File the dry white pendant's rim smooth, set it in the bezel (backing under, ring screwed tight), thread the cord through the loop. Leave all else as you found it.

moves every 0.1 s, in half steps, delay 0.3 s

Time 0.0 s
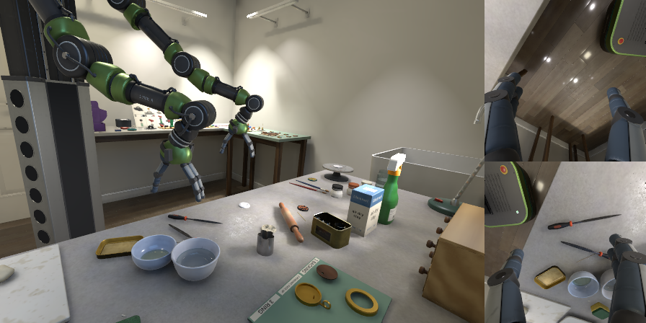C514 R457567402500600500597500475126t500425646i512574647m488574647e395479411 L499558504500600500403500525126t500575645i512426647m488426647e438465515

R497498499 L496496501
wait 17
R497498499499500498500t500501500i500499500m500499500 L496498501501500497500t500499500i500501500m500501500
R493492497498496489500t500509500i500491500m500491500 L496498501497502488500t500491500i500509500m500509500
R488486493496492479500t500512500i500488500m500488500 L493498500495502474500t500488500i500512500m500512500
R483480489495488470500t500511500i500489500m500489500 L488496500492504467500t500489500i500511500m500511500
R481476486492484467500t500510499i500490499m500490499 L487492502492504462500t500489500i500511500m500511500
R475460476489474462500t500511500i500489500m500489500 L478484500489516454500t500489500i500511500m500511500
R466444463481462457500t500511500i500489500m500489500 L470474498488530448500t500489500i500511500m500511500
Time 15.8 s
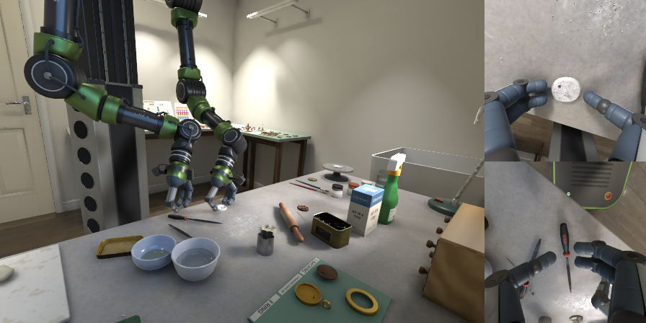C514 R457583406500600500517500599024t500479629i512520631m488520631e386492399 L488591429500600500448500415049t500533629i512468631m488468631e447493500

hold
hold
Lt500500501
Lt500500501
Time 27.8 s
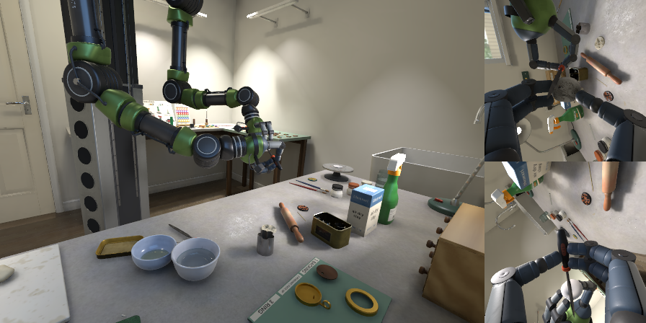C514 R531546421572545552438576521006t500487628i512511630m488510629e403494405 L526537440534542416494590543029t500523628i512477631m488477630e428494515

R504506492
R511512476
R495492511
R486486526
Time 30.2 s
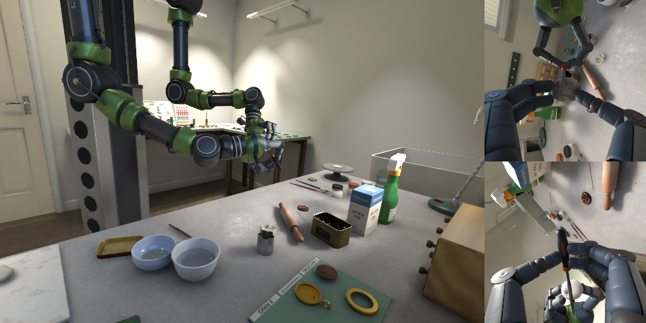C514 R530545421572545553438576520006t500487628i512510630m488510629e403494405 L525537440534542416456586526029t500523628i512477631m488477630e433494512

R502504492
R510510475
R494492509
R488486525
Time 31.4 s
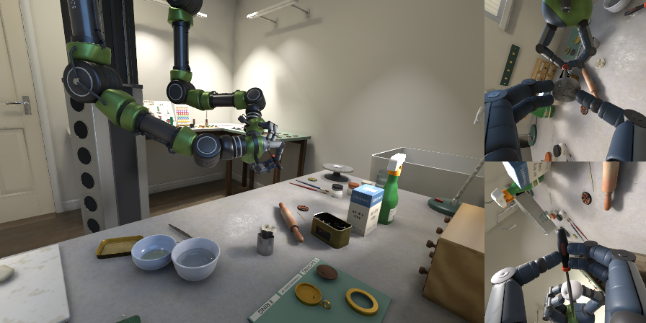C514 R531545421572545553438576520006t500487628i512510630m488510629e403494405 L525537440535542416442580516029t500523628i512477631m488477630e434494512

R502504492
R508510476
R492494510
R478474546
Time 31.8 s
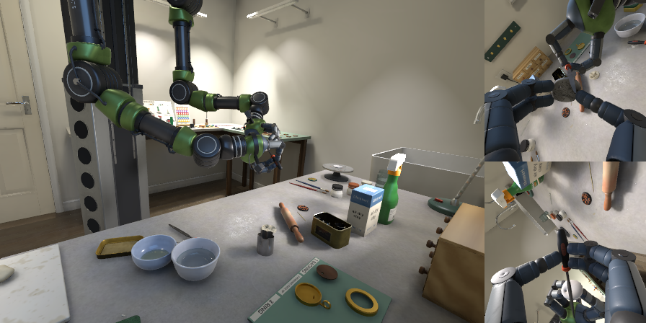C514 R531545421572545553438576520006t500487628i512510630m488510629e403494405 L525537440534542416421561498029t500523628i512477631m488477630e437494511

R475472550
hold
hold
R497498502
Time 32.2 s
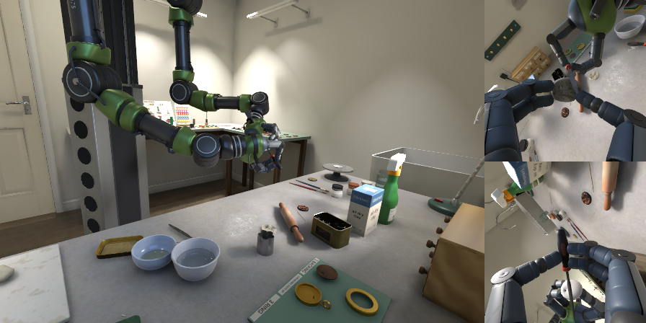C514 R530545422572545553438576520006t500487628i512510630m488510629e402494405 L525537440534542416420560498029t500523628i512477631m488477630e437494510

hold
hold
hold
L496498501
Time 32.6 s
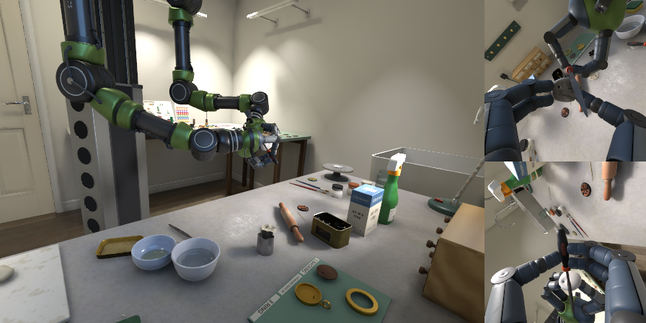C514 R528543425572545552438576520006t500487628i512510630m488510629e399494406 L525536440534542416420561498029t500523628i512477631m488477630e437494510

L494498499
hold
L497498499
hold
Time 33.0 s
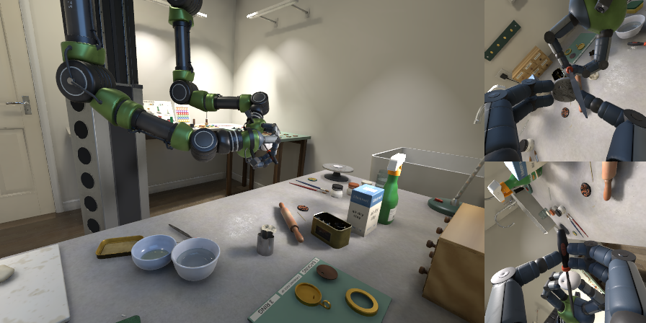C514 R528543425572545553438576520006t500487628i512510630m488510629e399494406 L525537440534542416420560498029t500523628i512477631m488477630e437494510

hold
R518520462
R530534437 L500498500
R514518467
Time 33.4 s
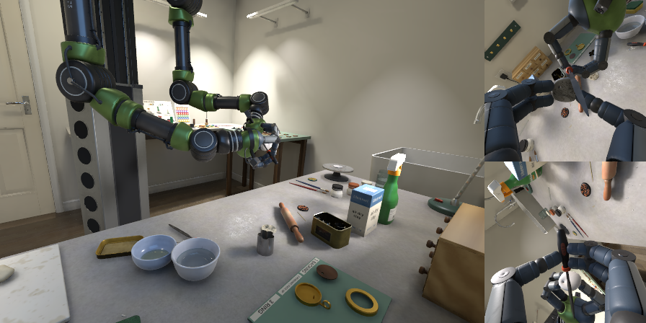C514 R528543425572545553438576520006t500487628i512510630m488510629e399494406 L525537440534542416420560498029t500523628i512477631m488477630e437494511

R489490519
R492492513
R509510477
R504504488
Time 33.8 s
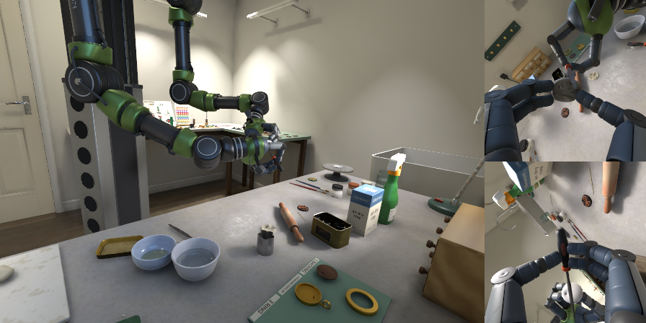C514 R532546419572545553438576521006t500487628i512510630m488510629e405494405 L525536440534542416420560498029t500523628i512477631m488477630e437494510

R488486525
R493494514t500510495m500494498
R509512477 L498500501499498503500
R504504488 L497498502492490520500
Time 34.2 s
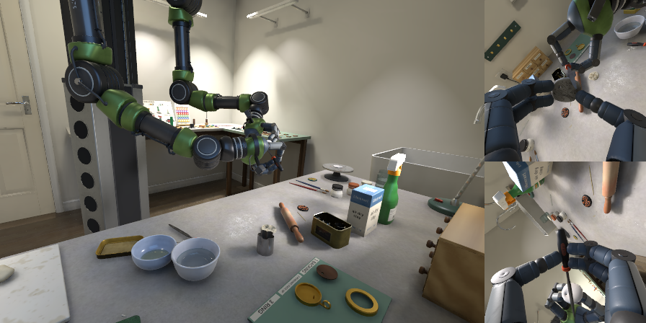C514 R531546419572545553438576520006t500487628i512510630m488510629e405494405 L525536440534542416420561498029t500523628i512477631m488477630e437494510

R487484523 L498500501483480540500
R489492512 L497498499477472556500
R507512474 L496498501475470560500
R503504486 L496498501482478545500
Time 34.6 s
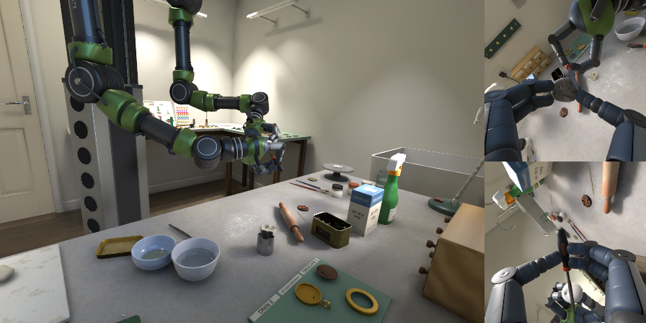C514 R532546419572545553438576521006t500488628i512511630m488510630e405494405 L525536440534542416418556495029t500523628i512477631m488477630e437494510

R488484525
R493492514
R509512477 L498498501498498501500
R504506488
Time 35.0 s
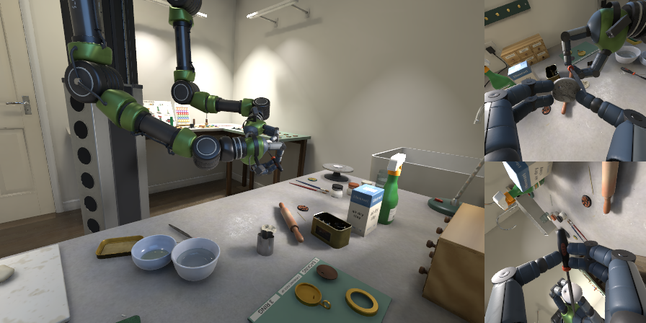C514 R531546419572545553438576520006t500488628i512511630m488510630e405494405 L525536440534543416407529477029t500523628i512477631m488477630e439494510

R488486525
R493492514
R511512476
R504506488
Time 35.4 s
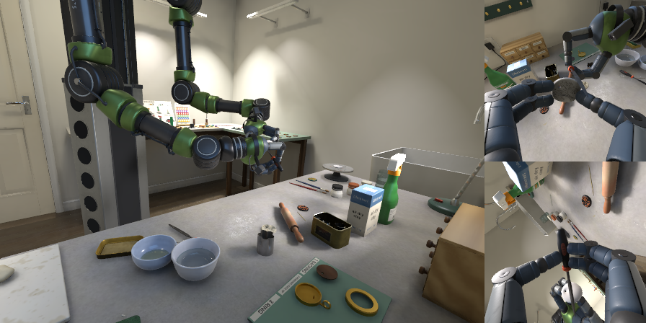C514 R531546419572545553438576521006t500488628i512511630m488510630e405494405 L525536440534542416407526475029t500523628i512477631m488477630e439494510

R488486525
R493492514
R509512477
R504506488
